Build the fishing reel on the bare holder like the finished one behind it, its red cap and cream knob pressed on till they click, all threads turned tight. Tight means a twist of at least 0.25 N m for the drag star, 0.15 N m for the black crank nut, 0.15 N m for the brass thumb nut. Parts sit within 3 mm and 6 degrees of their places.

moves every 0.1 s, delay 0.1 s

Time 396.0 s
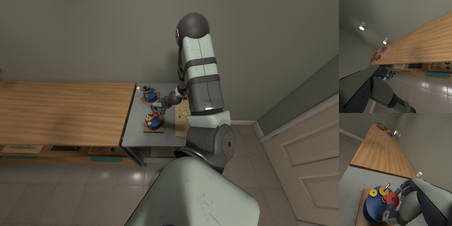C555 R474645350483597480423500564016t514519591i515558591m505537556r492535550e512534338 L363578242500600500582500442080t513510603i518411604m503411605r489410602e408530166 E446555

R475507504
R489508502
R498505501501499501500
hold
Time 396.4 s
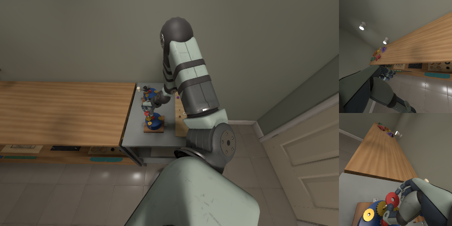C555 R462647352484597480422500563016t514519591i515558591m505537556r492535550e503536337 L364578242500600500581500442080t513510603i518411604m503411605r489410602e409530166 E446555

R501500499500500500500
hold
hold
hold
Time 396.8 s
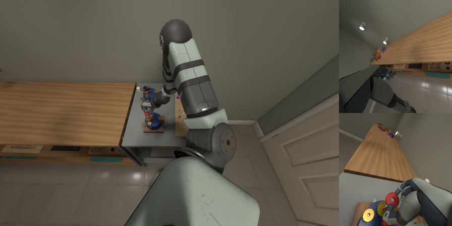C555 R461648352483597480422499562016t514519591i515558591m505537556r492535550e502537338 L364578242500600500582500442080t513510603i518411604m503411605r489410602e408530166 E446555

hold
R502499500
hold
hold
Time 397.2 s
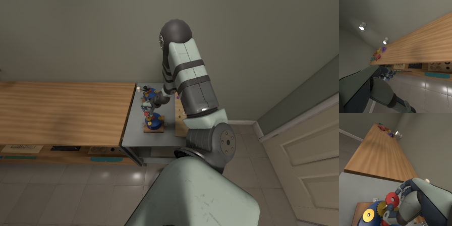C555 R462648352483597480422499562016t514519591i515558591m505537556r492535550e503537338 L364578242500600500581500442080t513510603i518411604m503411605r489410602e409530166 E446555

hold
R501501501497499497500
R502502502494499494500
R502502502495499495500
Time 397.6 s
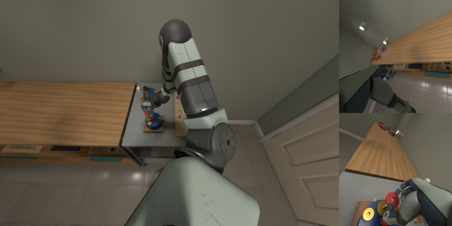C555 R462648352486596477421503562016t514519591i515558591m505537556r492535550e502537337 L364578242500600500581500442080t513510603i518411604m503411605r489410602e408530166 E446555

R501502500
R501502499
hold
hold
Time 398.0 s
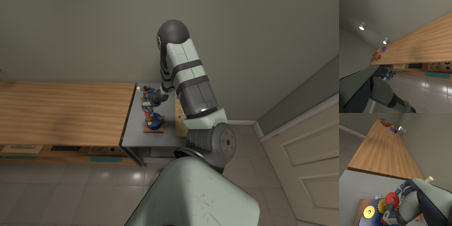C555 R462649353489596474421508561016t514519591i515558591m505537556r492535550e501537337 L364578242500600500581500442080t513510603i518411604m503411605r489410602e409530166 E446555

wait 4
R501499500500501500500
R501499500499502500500
R501501499
R500502499
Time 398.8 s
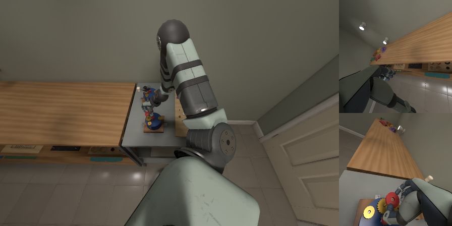C555 R462649353489596474422508562016t514519591i515558591m505537556r492535550e501537337 L364578242500600500581500442080t513510603i518411604m503411605r489410602e409530166 E446555

R500503499
R501504500
R501504500
R501503500
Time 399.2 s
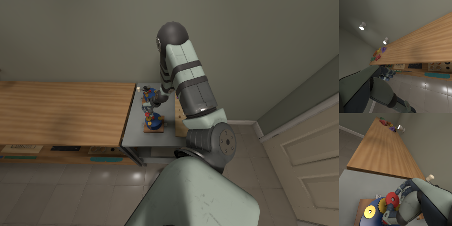C555 R462651353489596473422508562016t514519591i515558591m505537556r492535550e500538338 L364578242500600500581500442080t513510603i518411604m503411605r489410602e409530166 E446555

hold
R501500499
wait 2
R501504499
R501509499
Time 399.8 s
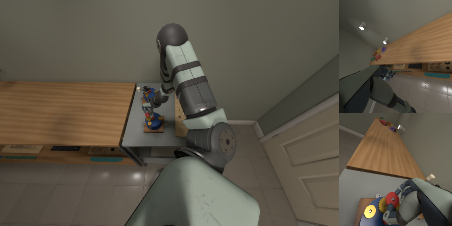C555 R462652353489596473422508562016t514519591i515558591m505537556r492535550e500539338 L364578242500600500581500442080t513510603i518411604m503411605r489410602e409530166 E446555

R501517500
R501522500
R501520500
R501514499
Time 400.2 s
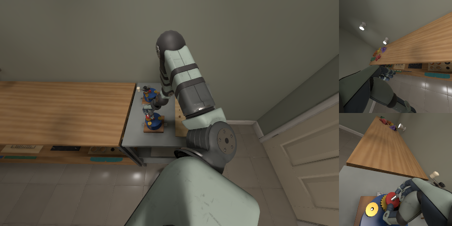C555 R462658353489596473422508562016t514519591i515558591m505537556r492535550e499545341 L364578242500600500581500442080t513510603i518411604m503411605r489410602e409530166 E446555

R501507499
hold
hold
hold
